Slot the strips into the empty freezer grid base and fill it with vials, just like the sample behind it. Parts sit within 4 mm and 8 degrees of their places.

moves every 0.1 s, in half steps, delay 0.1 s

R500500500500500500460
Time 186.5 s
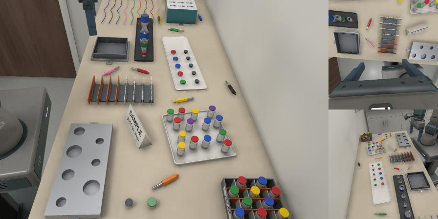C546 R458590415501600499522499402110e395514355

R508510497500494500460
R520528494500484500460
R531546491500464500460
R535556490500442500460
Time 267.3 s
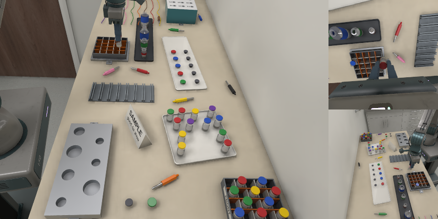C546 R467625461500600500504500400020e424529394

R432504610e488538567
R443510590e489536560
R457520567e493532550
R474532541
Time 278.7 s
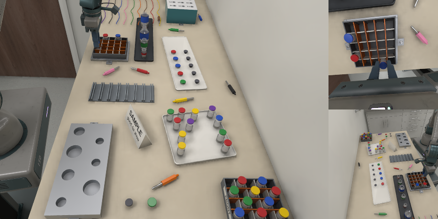C546 R444640469500600500505500400020e419531401

hold
hold
R501504499500500500510
hold
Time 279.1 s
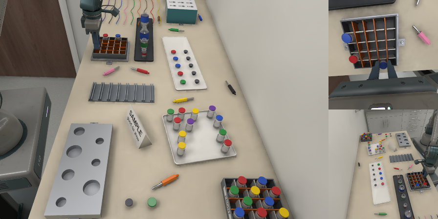C546 R444642469500600500505500400020e420532402

R500502500
hold
R500486500
R500468500
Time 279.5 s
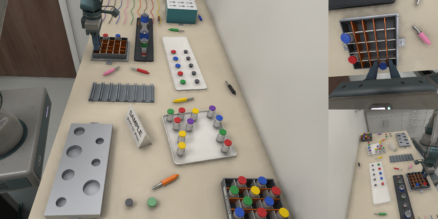C546 R444643469500600500505500400030e420532402

R513452487
R534450469
R562462443
R583480421
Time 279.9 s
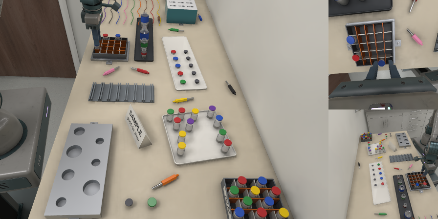C546 R447635466500600500505500400030e419529397

R595494409
R601498406
R601500406
R601500406
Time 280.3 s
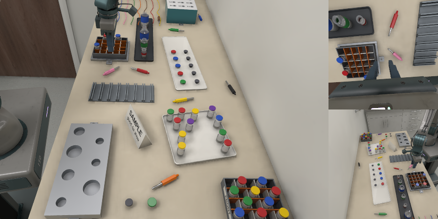C546 R465632449500600500505500400030e423526388

R601500406
R599500407
R599500407
R601500406
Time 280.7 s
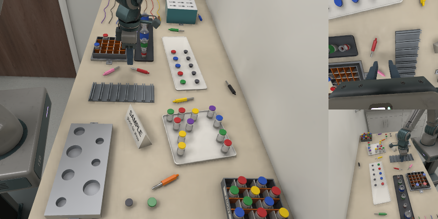C546 R485632430499600500505500400030e430526381

R599500404
R601500406
R599500407500500497500
R599500407
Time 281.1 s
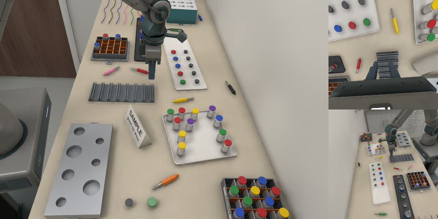C546 R505632411499600500505500400030e438528375

R599500407
R598500408
R590502414
R577504427
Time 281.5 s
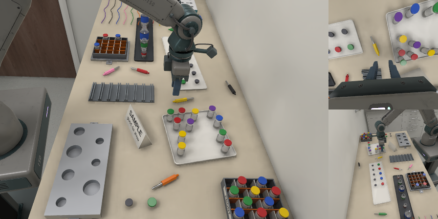C546 R525632393500600500505500400030e449534369

R560510444
R542516463
R524516479
R508508491
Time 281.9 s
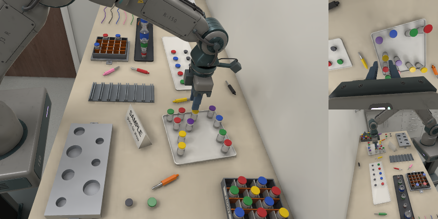C546 R538634380500600500505500400030e458540365

hold
hold
hold
R500508500
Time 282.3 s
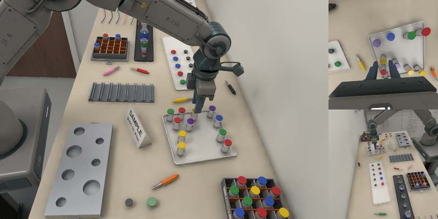C546 R539635379500600500505500400030e459541365

R500518500
R500530500
R500536500
R500526500
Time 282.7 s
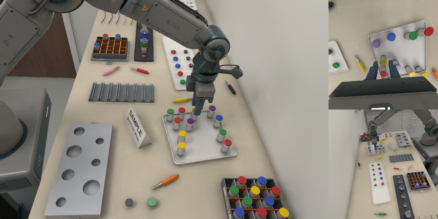C546 R539638379500600500505500400030e460542365

R500512500
hold
hold
R500500500500500500487
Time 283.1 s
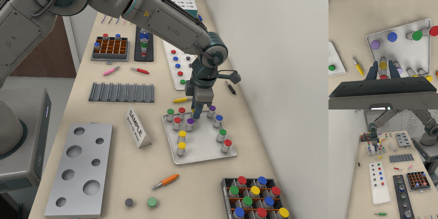C546 R539642379500600500505500400030e461544365

hold
hold
hold
R500486500
R500464500500500500496
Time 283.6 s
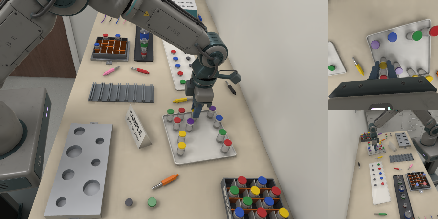C546 R539642379500600500505500400020e461544365

R499438501
R494422506
R479426527
R453450560
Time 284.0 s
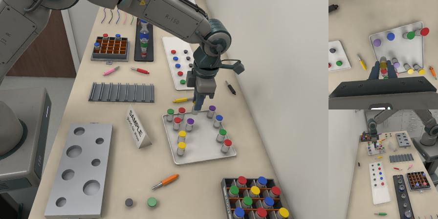C546 R538631380500600500505500400020e457540365

R427476591
R415490607
R411498611
R411500611
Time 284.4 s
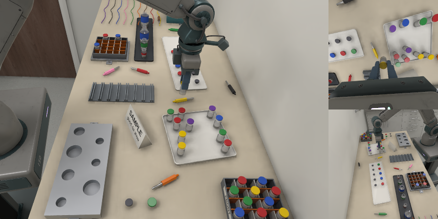C546 R526624395501600500505500400020e448533370

R411500611
R411500611
R411502611
R411502611
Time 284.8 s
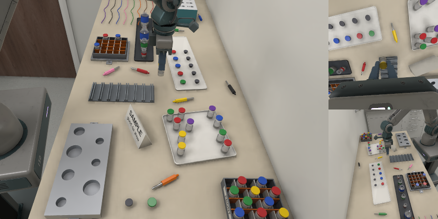C546 R508624418501600500505500400020e438529377

R411500611
R411500611
R409500613500500503500
R409500613
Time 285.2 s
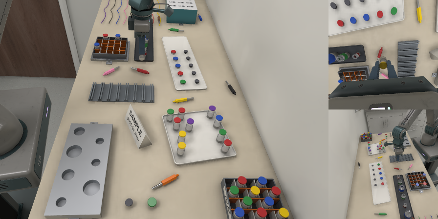C546 R490625440501600500505500400020e432528385

R411500611
R411500611
R415502607
R422504600
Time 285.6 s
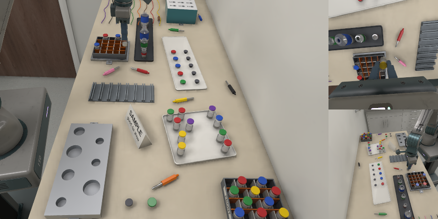C546 R472625463500600500505500400020e428531396

R434512581
R450522563
R468532539
R486538517
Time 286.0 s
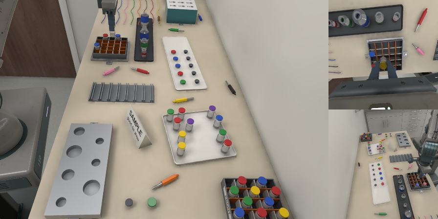C546 R459627480500600500505500400020e424536406

R497534503
hold
hold
hold
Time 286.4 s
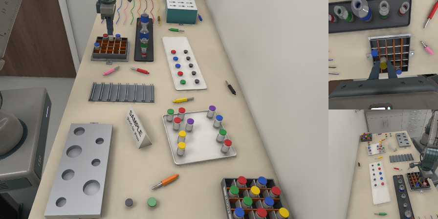C546 R457633483500600500505500400020e425539409

hold
R501504499
R501510499
R501518499
R500524500
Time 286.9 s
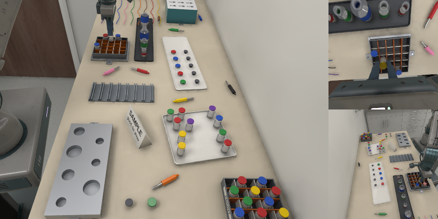C546 R457634483500600500505500400020e425539409

R500526500
R500526500
R501526499
R501526499
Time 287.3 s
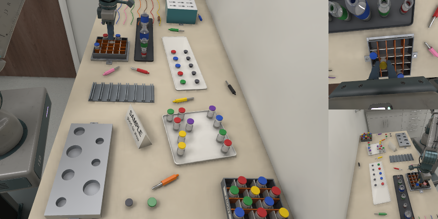C546 R457639483500600500505500400020e426540410

R500518500
hold
hold
R500504500500500500510
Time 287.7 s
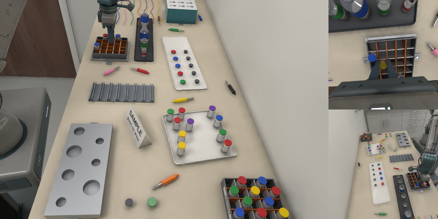C546 R457642483500600500505500400020e426541411

hold
hold
hold
R500486500
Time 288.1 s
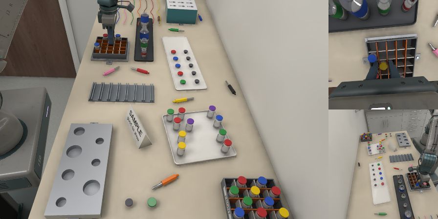C546 R457643483500600500505500400030e426542411

R500466500
R511450486
R534450463
R560462433
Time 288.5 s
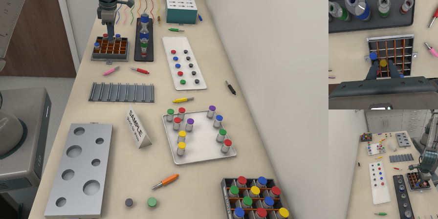C546 R458637482500600500505500400030e426539409

R583480413
R592494400
R595500397
R594500396
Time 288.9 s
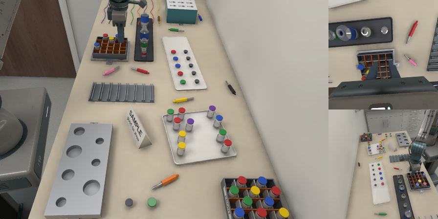C546 R472632466500600500505500400030e430534399

R595500397
R597500396
R597500396
R597498396
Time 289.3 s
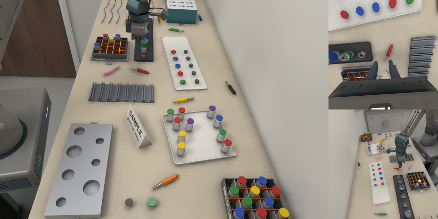C546 R491632445500600500505500400030e436533390

R595500397
R595500397
R595500397
R595500397
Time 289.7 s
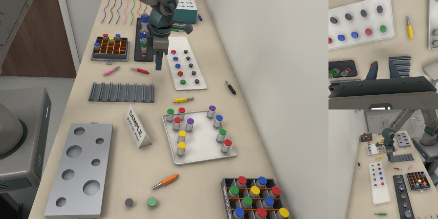C546 R510632424499600500505500400030e444534382

R595500397
R595500397e552528456
R595500397500500497500e555534456
R595500397
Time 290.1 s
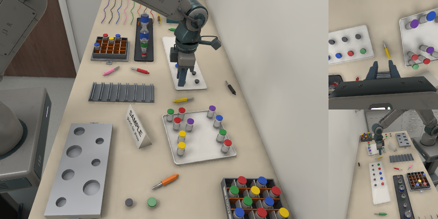C546 R529632404499600500505500400030e454539374

R594500399
R588500407
R577504419
R559510437
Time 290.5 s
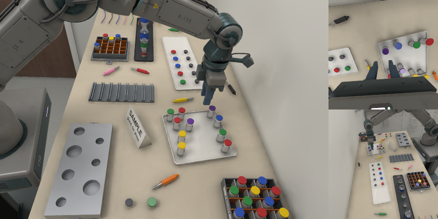C546 R548632383500600500505500400030e465548366

R539516457
R521516476
R508510491
hold
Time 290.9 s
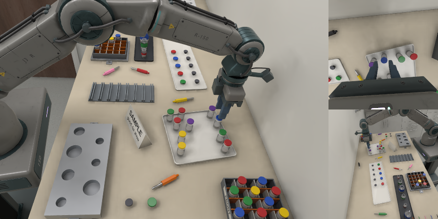C546 R557635373500600500505500400030e472556362

hold
R500506500
R499516499
R499530499
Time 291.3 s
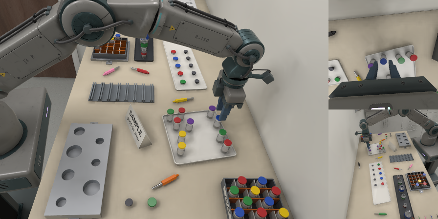C546 R557636373500600500505500400030e472557362

R500536500
R500528500
R500512500
hold
